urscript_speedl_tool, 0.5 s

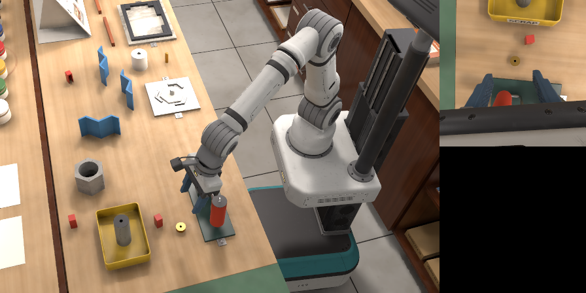R 6 1106 737, -27 96 -12, -47 -2 88, 60. Camera 1256, 6 77 64, 100 -7 0

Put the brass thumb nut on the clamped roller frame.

speedl(in_tool([-0.004, 0.008, 0.158, 0.05, -0.51, -0.08]), a=5)
rq_move(152)
